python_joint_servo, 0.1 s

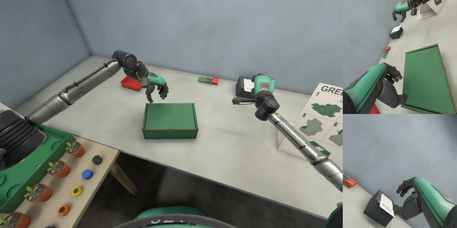R joints 15 44 -18 90 -38 -36 79, 623 -433 150, 66 -34 -67, 66 -17 73, 30, tips 15 25 124, 24 72 125, 6 69 125, -10 40 66, -21 39 60. L joints 64 27 -61 80 69 -65 -18, 560 34 151, -1 7 -100, -49 87 6, 41, tips 15 -19 124, 21 -75 125, 4 -75 125, -13 -76 122, -27 -78 109. Torso joints 304. Base. Head -3 46. Camera 109 -4 575, 64 -4 -76, -5 -100 0
right.servo_j([0.257, 0.768, -0.321, 1.576, -0.666, -0.623, 1.379])
right.gripper.move(0.030)
right.move_thumb(0.015, 0.025, 0.124)
right.move_index(0.024, 0.072, 0.125)
right.move_middle(0.006, 0.069, 0.125)
right.move_ring(-0.010, 0.040, 0.066)
right.move_little(-0.021, 0.039, 0.060)
left.servo_j([1.109, 0.468, -1.065, 1.402, 1.210, -1.142, -0.313])
left.gripper.move(0.041)
left.move_thumb(0.015, -0.019, 0.124)
left.move_index(0.021, -0.075, 0.125)
left.move_middle(0.004, -0.075, 0.125)
left.move_ring(-0.013, -0.076, 0.122)
left.move_little(-0.027, -0.078, 0.109)
torso.move(0.304)
base.move(0.000, 0.000, 0.000)
head.move(-0.052, 0.804)

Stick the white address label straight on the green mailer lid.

right.servo_j([0.261, 0.694, -0.280, 1.509, -0.846, -0.647, 1.473])
right.gripper.move(0.031)
right.move_thumb(0.015, 0.024, 0.125)
right.move_index(0.023, 0.070, 0.125)
right.move_middle(0.007, 0.070, 0.125)
left.servo_j([1.137, 0.466, -1.082, 1.347, 1.282, -1.151, -0.416])
left.gripper.move(0.042)
left.move_thumb(0.015, -0.018, 0.124)
